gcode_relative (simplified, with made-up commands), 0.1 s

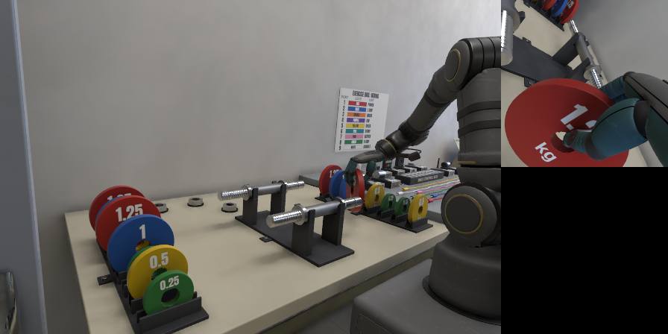R 398 -113 116, 16 20 -97, 59 77 25, 7, tips 14 28 104, 20 47 105, 7 47 105. Base. Camera -93 608 301, 80 -57 -18, -57 -82 4

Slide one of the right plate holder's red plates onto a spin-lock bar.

G91 G1 X-9.4 Y6.8 Z0.0 A0.1 B-0.2 C5.2 S0.0
